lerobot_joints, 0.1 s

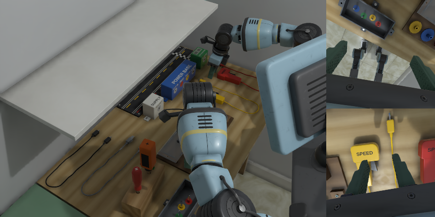R joints -3 114 22 77 112 -68 8, 525 -604 100, 15 -3 -99, -19 -98 0, 40. L joints 152 7 -90 77 -64 100 -108, 499 -11 277, 0 0 -100, 0 -100 0, 110. Torso joints 289. Base. Camera 404 651 1083, 19 -69 -70, -96 -27 0
{"right_j1.pos": -3.2, "right_j2.pos": 114.0, "right_j3.pos": 21.6, "right_j4.pos": 76.9, "right_j5.pos": 111.9, "right_j6.pos": -68.4, "right_j7.pos": 7.8, "right_grip.pos": 37, "left_j1.pos": 152.2, "left_j2.pos": 7.5, "left_j3.pos": -89.7, "left_j4.pos": 76.8, "left_j5.pos": -63.9, "left_j6.pos": 99.7, "left_j7.pos": -108.3, "left_grip.pos": 100, "t1.pos": 289.4, "forward.pos": 0.0, "left.pos": 0.0, "turn_left.pos": 0.0}

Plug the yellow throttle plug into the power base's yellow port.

{"right_j1.pos": -14.8, "right_j2.pos": 116.9, "right_j3.pos": 25.7, "right_j4.pos": 65.7, "right_j5.pos": 117.2, "right_j6.pos": -63.6, "right_j7.pos": 1.5, "right_grip.pos": 37, "left_j1.pos": 152.2, "left_j2.pos": 7.5, "left_j3.pos": -89.7, "left_j4.pos": 76.8, "left_j5.pos": -63.9, "left_j6.pos": 99.8, "left_j7.pos": -108.3, "left_grip.pos": 100, "t1.pos": 289.3, "forward.pos": 0.0, "left.pos": 0.0, "turn_left.pos": 0.0}
